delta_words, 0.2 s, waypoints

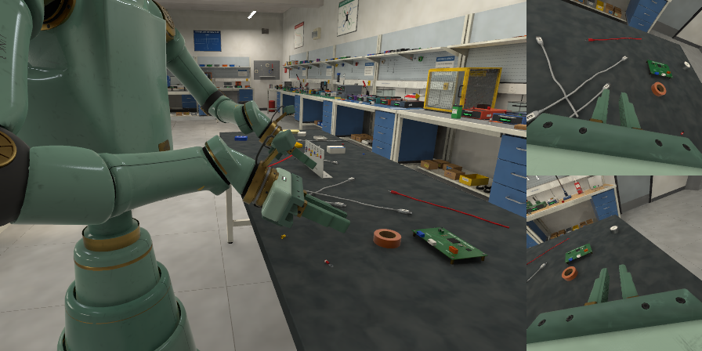R 119 216 476, 91 41 -7, -8 1 -100, 20. L 129 228 874, 81 59 -9, 0 -15 -99, 19. Base. Camera 354, 0 29 96, 100 0 0

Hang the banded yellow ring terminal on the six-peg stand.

R left 1 up 1 near 13 cw 1 L left 21 down 14 near 50 tipnear 7 ccw 6 tipleft 15 B500500500
